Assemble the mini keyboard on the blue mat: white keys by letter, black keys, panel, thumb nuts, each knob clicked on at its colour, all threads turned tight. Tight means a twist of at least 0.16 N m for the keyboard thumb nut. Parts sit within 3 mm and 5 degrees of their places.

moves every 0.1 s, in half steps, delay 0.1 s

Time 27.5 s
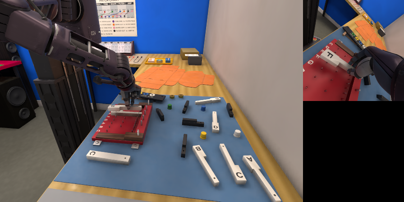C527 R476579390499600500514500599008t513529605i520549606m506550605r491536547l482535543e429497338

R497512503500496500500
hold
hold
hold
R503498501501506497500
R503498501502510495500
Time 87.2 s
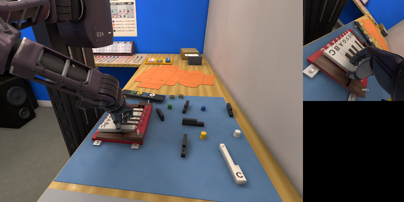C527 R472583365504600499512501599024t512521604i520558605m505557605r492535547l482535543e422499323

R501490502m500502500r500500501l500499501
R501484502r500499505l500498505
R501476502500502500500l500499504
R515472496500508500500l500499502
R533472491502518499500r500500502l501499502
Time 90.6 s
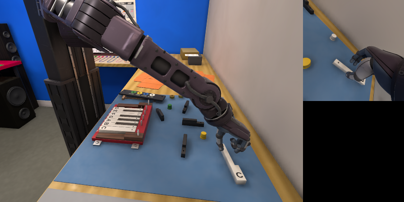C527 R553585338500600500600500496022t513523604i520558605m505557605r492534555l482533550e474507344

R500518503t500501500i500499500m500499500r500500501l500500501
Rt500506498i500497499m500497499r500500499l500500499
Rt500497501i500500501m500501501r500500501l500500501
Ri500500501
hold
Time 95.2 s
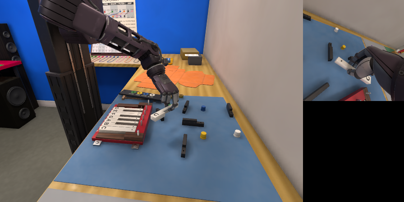C527 R511570382501600500565500424008t513528604i521548605m505549605r491535548l482534544e443494370

B460533501
B467527501
B477518501
B488510500
hold
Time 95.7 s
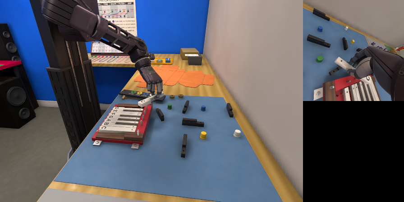C527 R501570400501600500565499424008t513528604i521548605m505549605r491535548l482534544e434494387

hold
hold
hold
hold
R490496507500508500500
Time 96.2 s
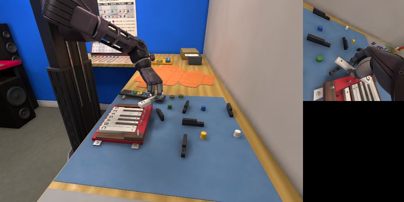C527 R502570400501600500564500424008t513528604i521548605m505549605r491535548l482534544e435494387

R483498507500518500500
R471500511500528500500
R463500514500536500500e509498506
R459498518498540501500e521480512
R459498518498542501500e525470514
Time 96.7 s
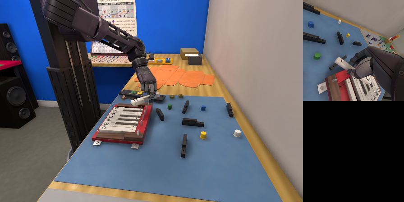C527 R495570402501600500544500410008t513528604i521548605m505549605r491535548l482534544e436493388

R457500516498542501500e530468518
R457500516500544500500
R457502516500542500500
R457508516500542503500e538464532
R459516515500542503500e539474533
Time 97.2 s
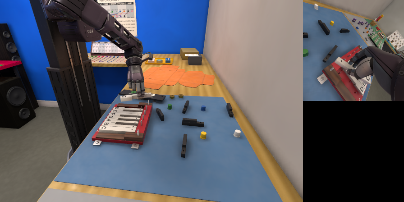C527 R484571405501600500510500400008t513528604i521548605m505549605r491535548l482534544e444486393

R462524515498540501500e528494524
R471536514500530500500e520518517
R480542510500518500500
R491528504500508500500
hold
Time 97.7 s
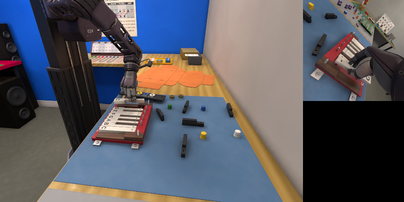C527 R478580408500600500487500401008t513528604i521548605m505549605r491535548l482534544e448489398

hold
hold
R500500500500508497500
R500504497501514494500
R500504497499512496500
R500504500
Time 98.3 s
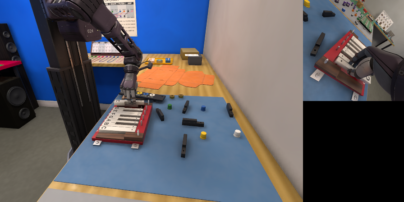C527 R479580407503600500481500402008t513528604i521548605m505549605r491535548l482534544e448490397

R500506503
R500510503
R498512501
R498512501500498500500
R500512503
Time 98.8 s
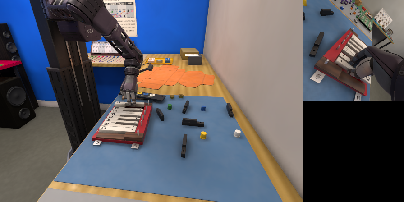C527 R479583407503600499480500402008t513528604i521548605m505549605r491535548l482534544e448492398

R500512503
R500508503
hold
hold
hold
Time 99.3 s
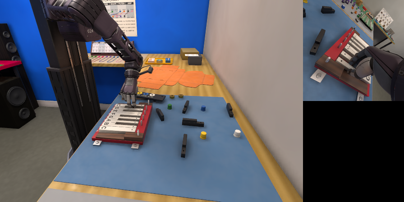C527 R479585407503600500481500402008t513528604i521548606m505549605r491535548l482534544e449493398

Rt502508498i499495499m500497499
Rt500499500i500499500m500499500
R500496503t500498500i500502500m500502500
Rt500496500i500504500m500504500
R500494503i500504500m500504500
R498490501t500499500i500505500m500503500r500500501l500500501
R498482501r500500503
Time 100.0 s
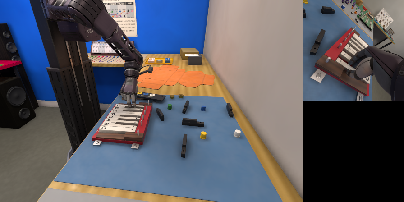C527 R479584407503600500481500402017t513524604i521552606m505554605r491535548l482534544e449493398

R501474502i499502500l500499504
R514468505500490500500r500499505
R531464505500478500500
R560468508498460501500r500500504e512468513
R584476510498444501500r500500502l501500501e521474522
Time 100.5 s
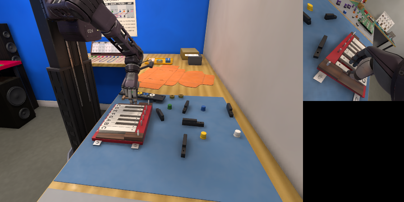C527 R483577407503600500491500400018t513524604i520555606m505554605r492533553l482533548e449487398

R601484513498434501500l501500501e523482525
R604490511497432500500l500500501e517502517
R603498512497430500500l500500501e505528504
R603498512500430500500t500499500l500500501
R601502510500430500500
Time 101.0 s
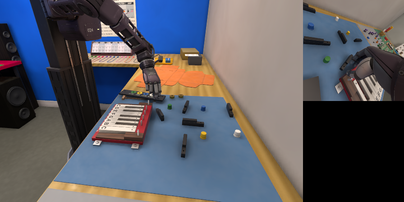C527 R507575410501600499545499411018t513524604i520555606m505554605r492533555l482533549e453489402

R606500509499430498500
R601506510499430498500e503556508
R597510511500434500500
R574518503500448500500
R554518506500464497500
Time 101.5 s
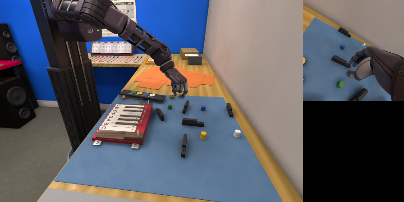C527 R532576411500600500587500450019t513523604i520555606m505554605r492533555l482533549e456498407

R526514506500482497500
R510506503
hold
hold
hold
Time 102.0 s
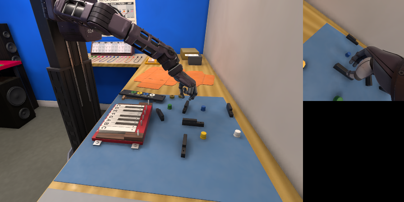C527 R537578412501600500592499460019t513523604i520555606m505554605r492533555l482533549e458501410

R498518504498498501500t500499500i500501500m500501500
R498538504
R498542504m500501500
R498532501500500500500e497534510
R498518501
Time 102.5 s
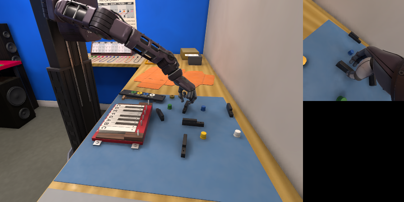C527 R537585412500600500592499461021t512523604i520556606m505555605r492533555l482533549e458507412

hold
R500498503
hold
hold
R500500503t500505500i500493500m500495500
